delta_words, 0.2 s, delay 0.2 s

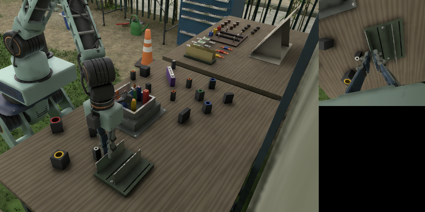R -134 586 538, 1 100 0, 83 -1 -56, 14. Base. Camera 660, 3 60 80, 100 -5 0

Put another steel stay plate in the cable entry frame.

R down 6 tipaway 0 B500500500
